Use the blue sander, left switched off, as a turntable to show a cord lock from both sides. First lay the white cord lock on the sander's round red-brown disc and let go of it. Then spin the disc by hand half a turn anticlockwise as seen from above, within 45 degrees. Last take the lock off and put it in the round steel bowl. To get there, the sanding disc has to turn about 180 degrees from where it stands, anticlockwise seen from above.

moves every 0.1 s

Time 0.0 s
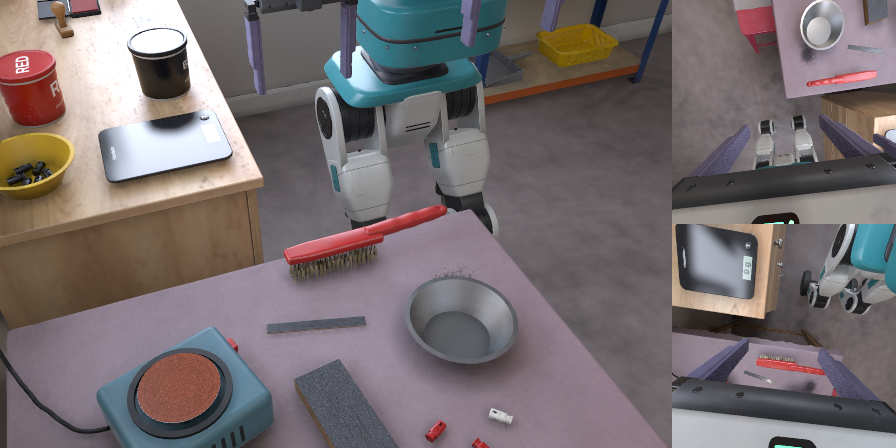C542 R487624472500600500594500535128e422564508 L564607475500600500406500465128e629553510

hold
R500500499500501499500
R502500496500504498500
R505501489500509495500
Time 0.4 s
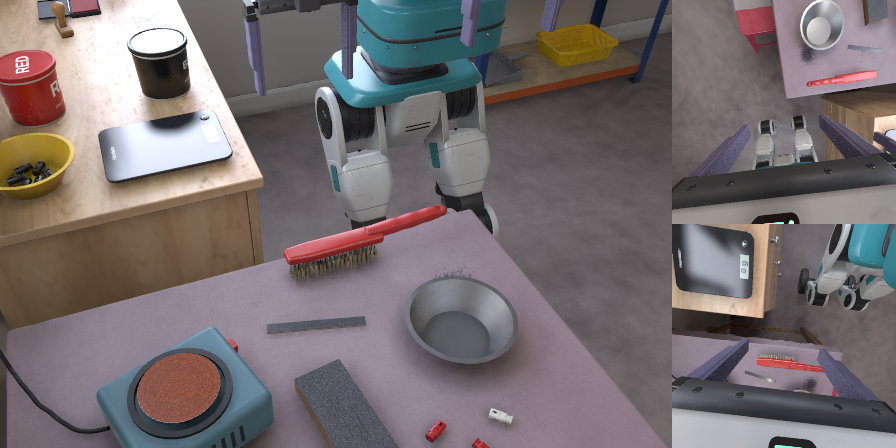C542 R488624470503600500595498531128e422564508 L564607475500600500406500465128e629553510

R507502482500514491500
R509503475501520487500e495521498
R511504468502525484500e496525496
R513506462504529482500e497530493
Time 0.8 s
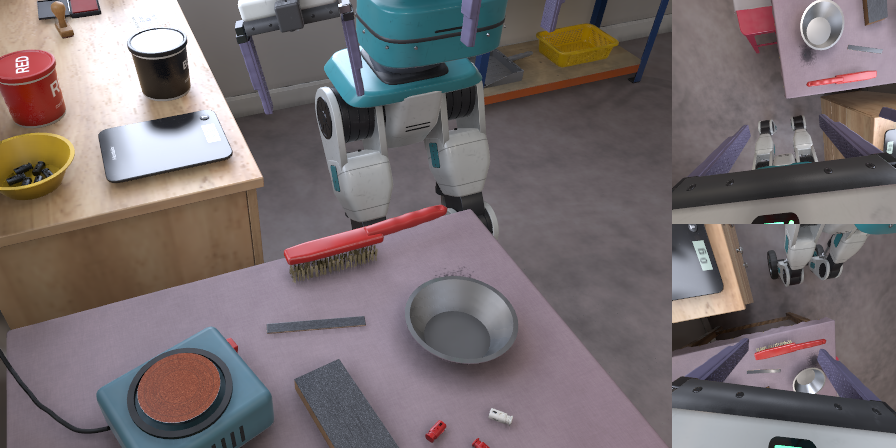C542 R492625460520598499598480503128e420573507 L564607475500600500406500465128e629553510

R514509456506531481500e499534489
R514513452508533482500
R515517450510534482500e507533482
R518522449512533483500e509530481
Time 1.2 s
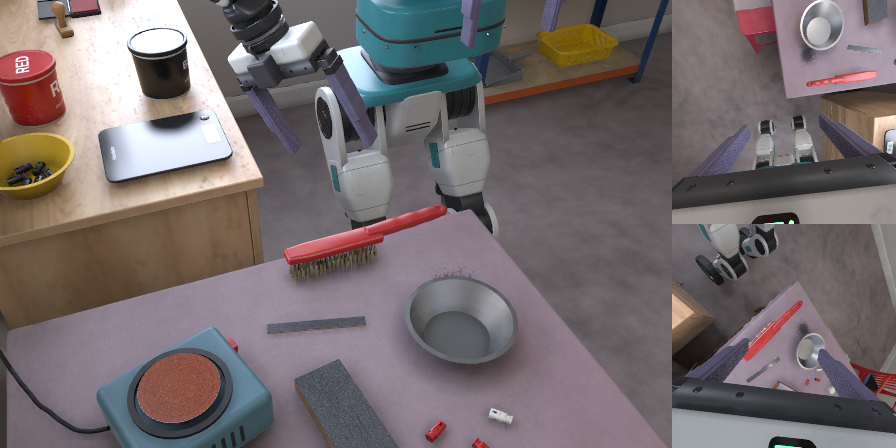C542 R499632437548587494573456447128e421589500 L564607475500600500406500465128e629553510

R520525448514532485500e514527477
R522527450514530488500e518524474
R523529454514527491500e520519474
R523528458513525493500e522514474
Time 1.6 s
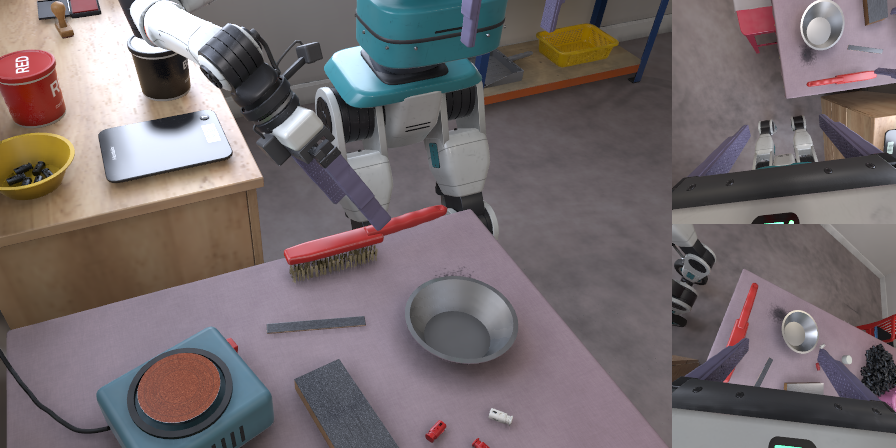C542 R508643418559580491539462416128e430600488 L564607475500600500406500465128e629553510

R523527462511522495500e522510476
R521524467509519497500e521507479
R517519472507516499500e519504482
R514515477505513500500e516501485
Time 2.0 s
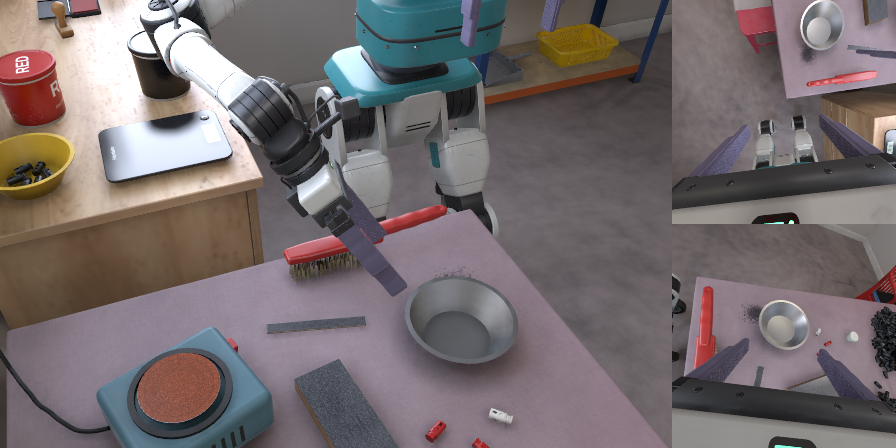C542 R518655402559579486509476403128e440604478 L564607475500600500406500465128e629553510

R510511483503510501500e512500489
R507507489502506500500e507499494
R503503495500503500500
hold
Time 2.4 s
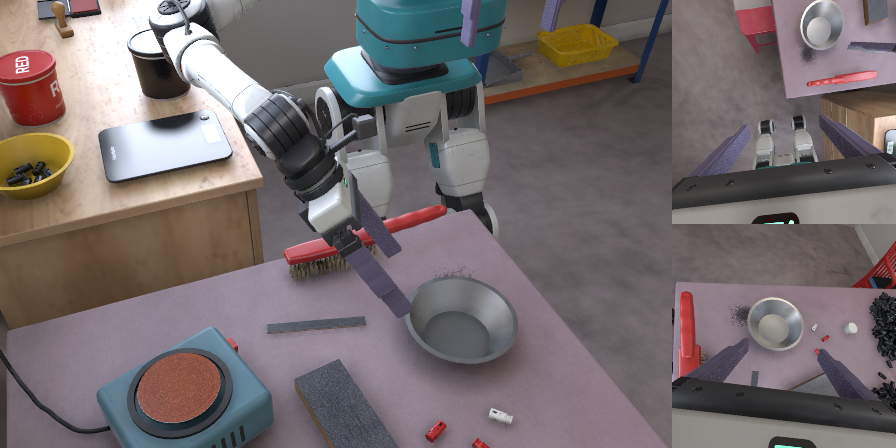C542 R521657398557580483501479402128e444604474 L564607475500600500406500465128e629553510

hold
R500500500500500500500
hold
R501497499500501500460
R503490497500502500460
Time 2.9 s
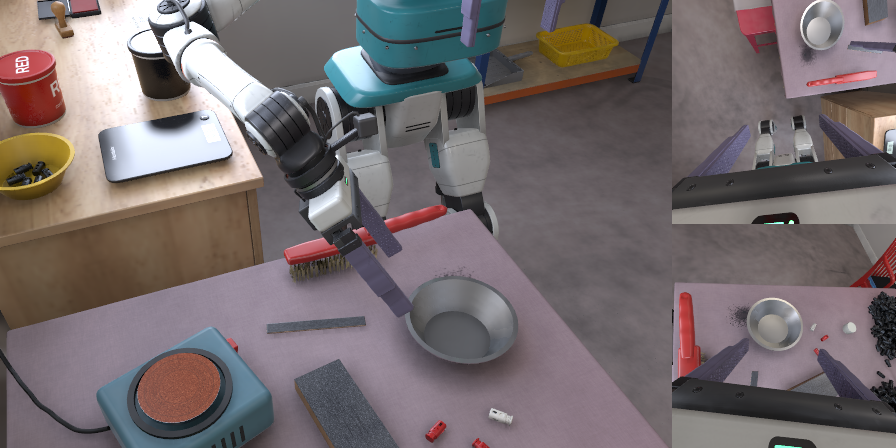C542 R521656398557580483500479402128e444603474 L564607475500600500406500465128e629553510

R507487493501505500460
R513489487501509499500
R518494482501513499460
R522497479501515498460
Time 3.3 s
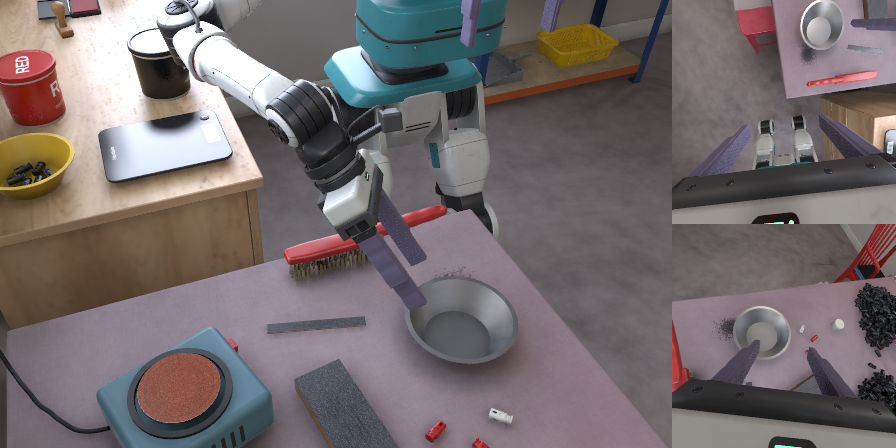C542 R527652392555580475484481403088e448603471 L564607475500600500406500465128e629553510

R523499478501517498460
R523501477501517498460
R524504477501517498460
R525510476501517499500
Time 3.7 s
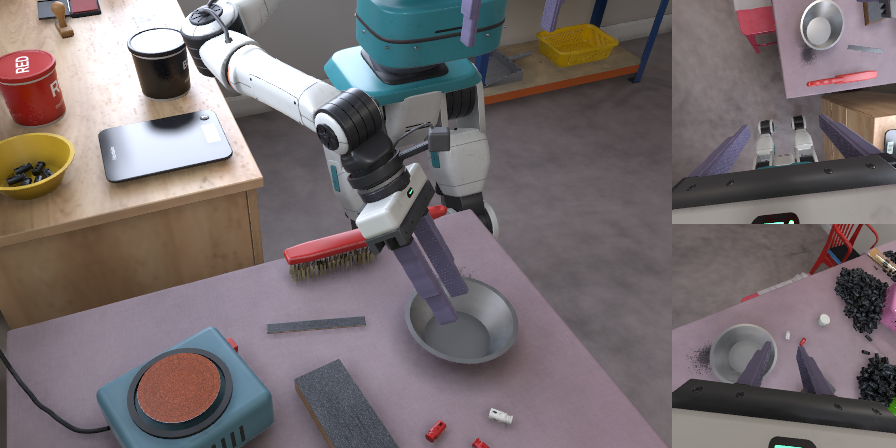C542 R537653383550579465462484409047e457604466 L564607475500600500406500465128e629553510

R525517476500516498500
R524527477500515498500
R520534480500512499500
R515535485500508499500
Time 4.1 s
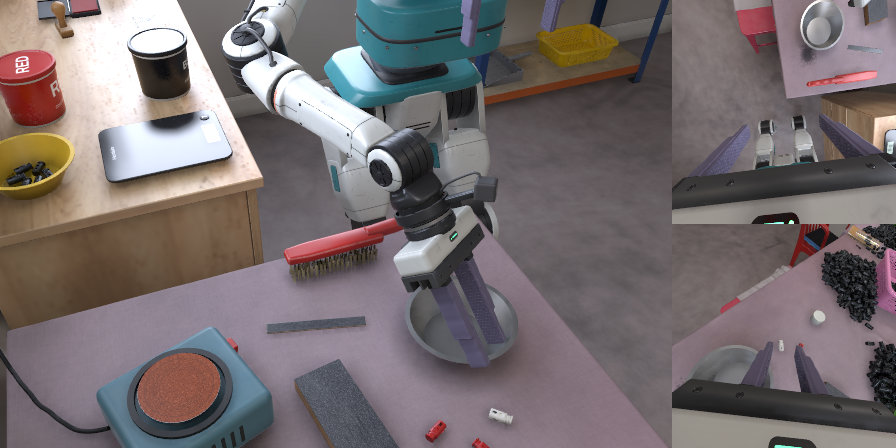C542 R548666372543579455442486420040e471608461 L564607475500600500406500465128e629553510

R510531489499506499500
R507527492499504500500
R506521494500502500500
R504515496500502500500
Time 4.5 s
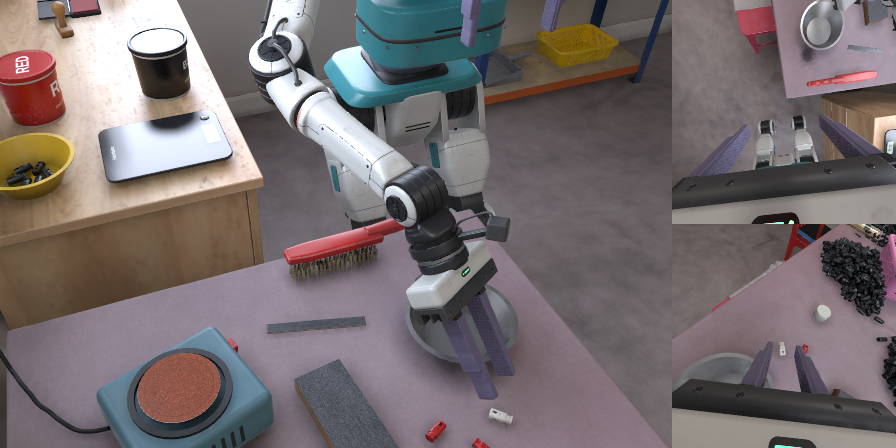C542 R552676369541578453438487423040e480612461 L564607475500600500406500465128e629553510

R502510498
R501505499
hold
hold
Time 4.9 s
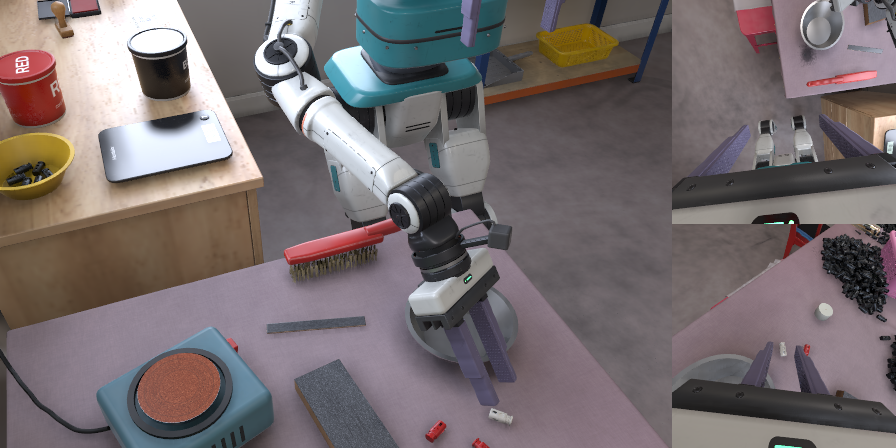C542 R552678368541578453437486423040e482613461 L564607475500600500406500465128e629553510

R502507497500500500489
R505513495
R506516495
R504515494
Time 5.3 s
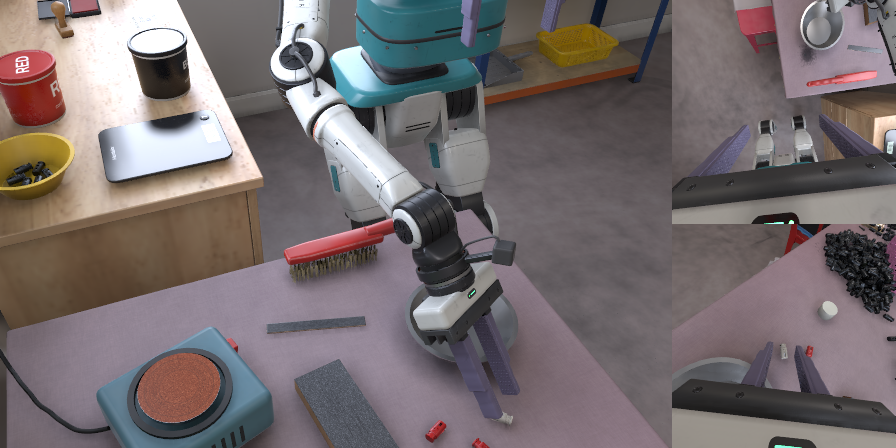C542 R554684366541578453437486423032e487615461 L564607475500600500406500465128e629553510

R503513495
R502509496
R501504498
R501501499
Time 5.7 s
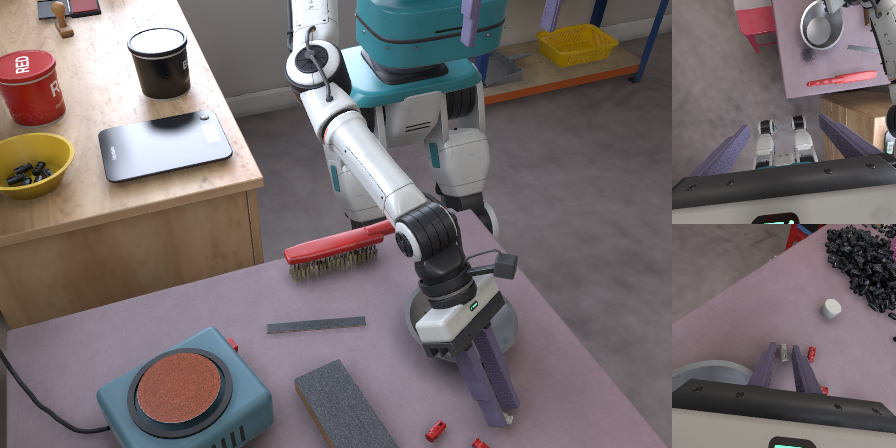C542 R555687365541578453437486423029e493616461 L564607475500600500406500465128e629553510

hold
R500500500500500500471
hold
hold
hold
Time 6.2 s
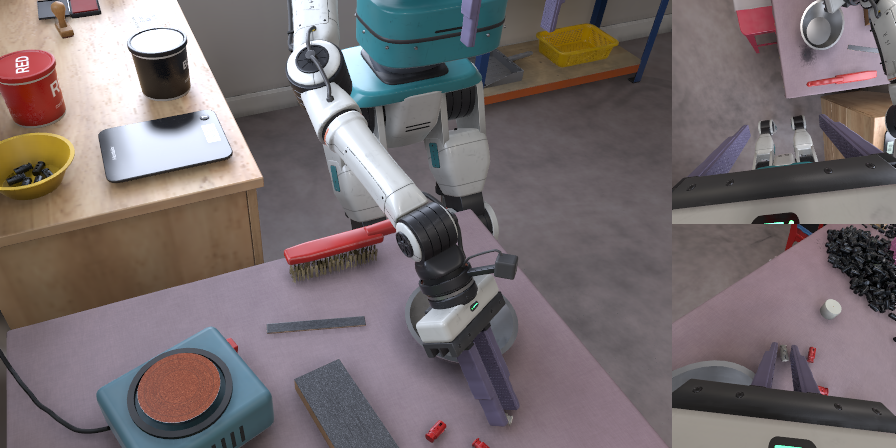C542 R555687365541578453437486423013e493616461 L564607475500600500406500465128e629553510

hold
hold
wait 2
R497491502500501500500
R494480505500502500500
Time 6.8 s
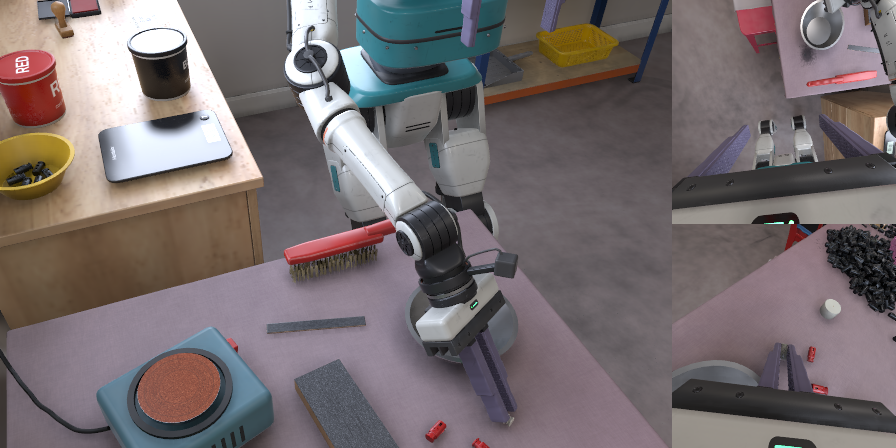C542 R554686365540578452437486424012e491616461 L564607475500600500406500465128e629553510

R490467508500502500500
R486460511500503500500
R478457511500505500500
R470459510501507500500
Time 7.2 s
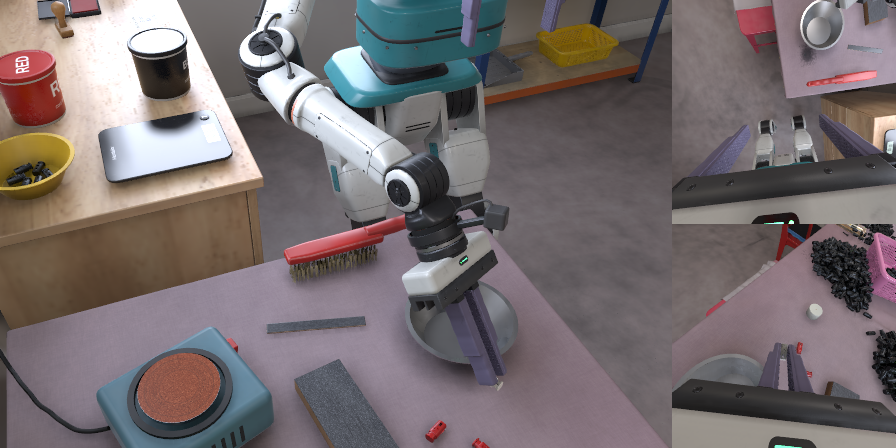C542 R548669369537578449432485428012e474609461 L564607475500600500406500465128e629553510

R460467506501508499500
R451477502501509499500
R446487499501510500500
R445495496500510500500
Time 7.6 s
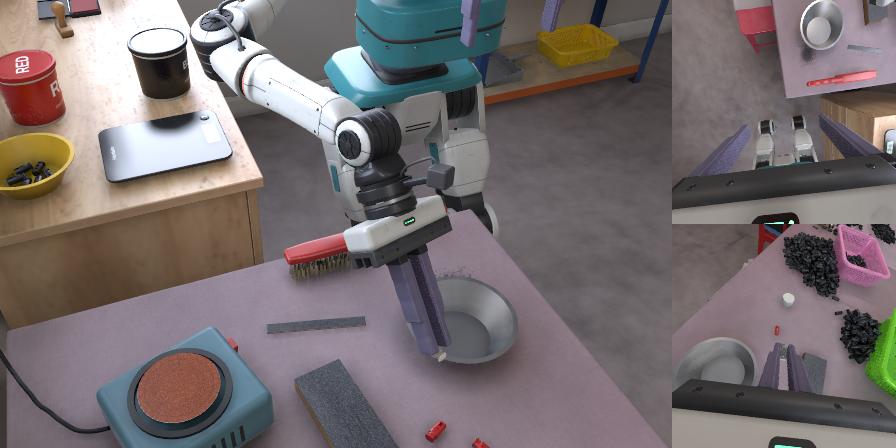C542 R527658371530578445423486438012e458604465 L564607475500600500406500465128e629553510

R444500495500510500500
R443500495500510500500
R443500495500510500500
R444500495500510501500
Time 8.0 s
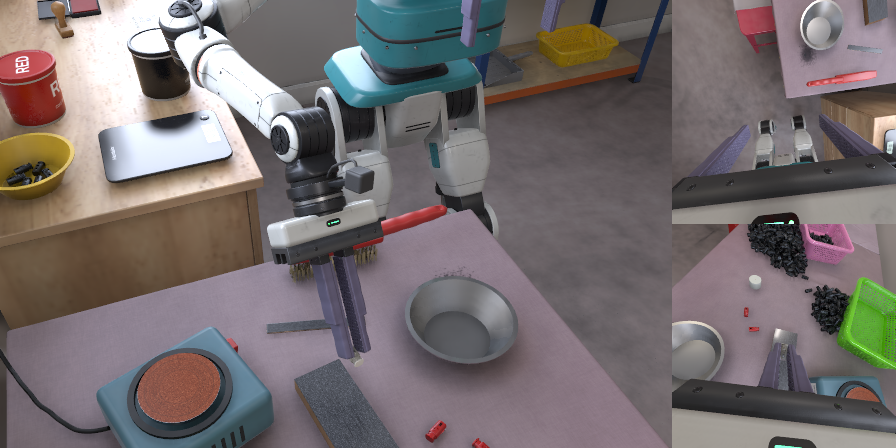C542 R502658368522578441414486451012e447603472 L564607475500600500406500465128e629553510

R444500495500511501500
R444500494500511500500
R444500494500510500500
R444500495500510500500
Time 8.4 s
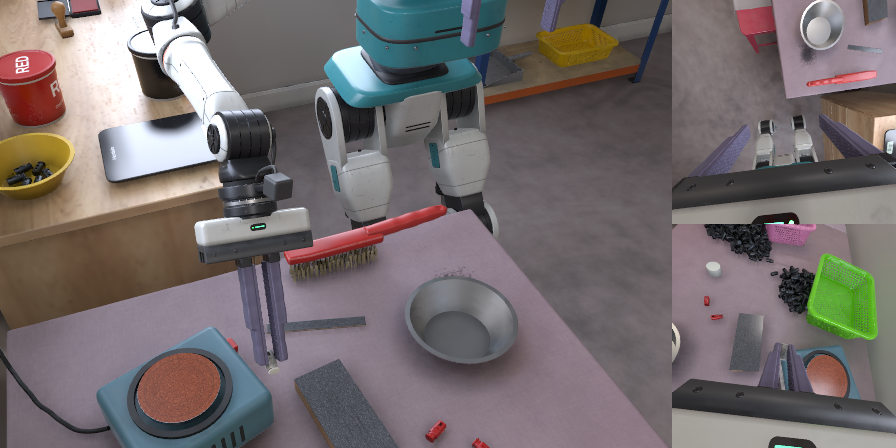C542 R480658366513578439408486463012e440601477 L564607475500600500406500465128e629553510

R448500496500510500500
R454500496500509500500
R461500496500507501500
R469500497500505501500e498495500
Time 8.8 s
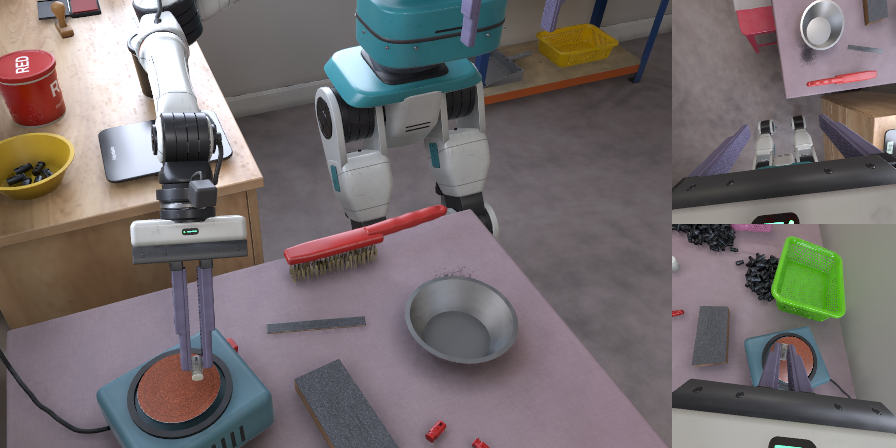C542 R458658364504578438404486476012e437600479 L564607475500600500406500465128e629553510

R478500498500504500500
R485499499500503500500
R492500499
R497500499
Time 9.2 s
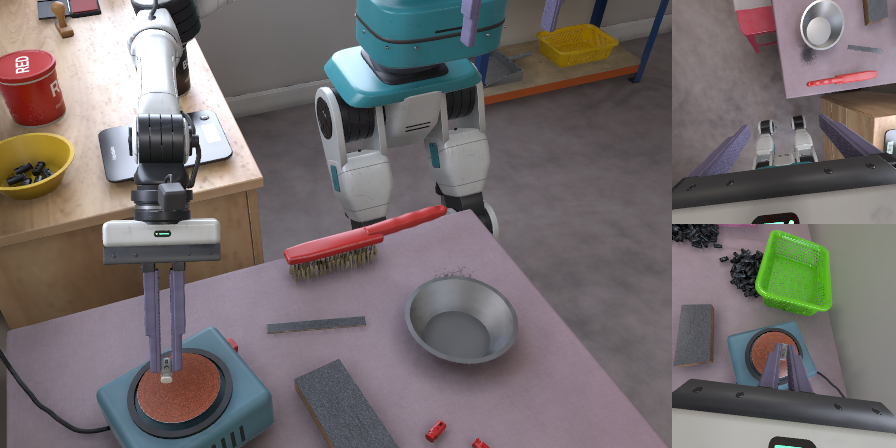C542 R449658363501578438403486482012e437599479 L564607475500600500406500465128e629553510

hold
R500500500
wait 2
R505503499
R509507497
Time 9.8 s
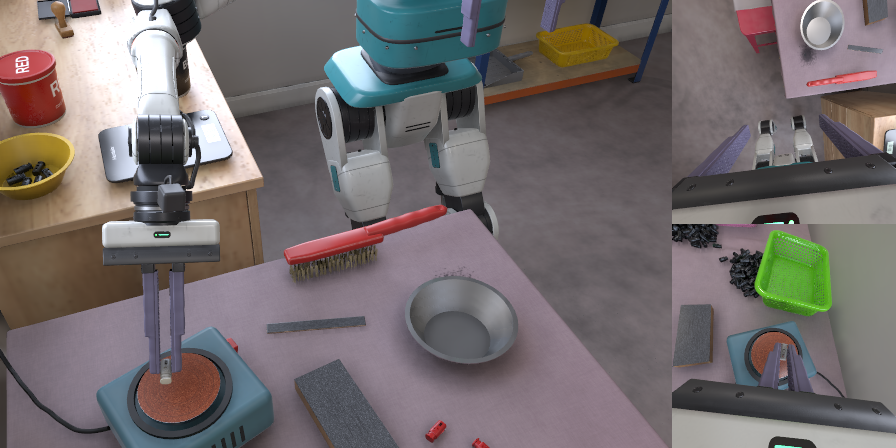C542 R449659363501578438403486481012e437599479 L564607475500600500406500465128e629553510

R509510497
R507510498
R504509499
R501507500
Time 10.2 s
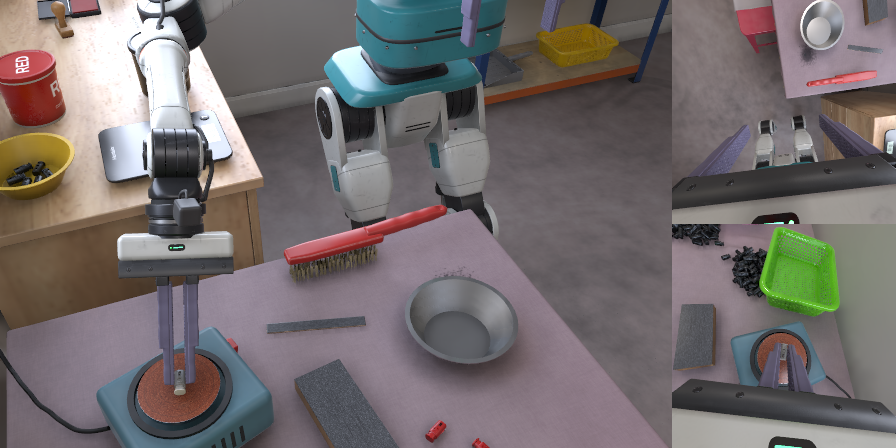C542 R452662362501578438403486481012e439601478 L564607475500600500406500465128e629553510

R500505500
R501503500500500500540
R501501500500500500540
R500500500500500500540
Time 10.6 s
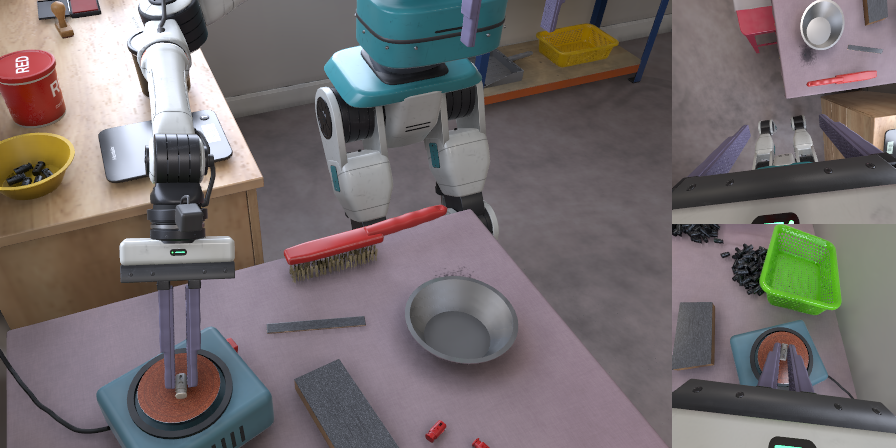C542 R452664362501578438403486482014e440601478 L564607475500600500406500465128e629553510

R500500500500500500539
hold
hold
hold
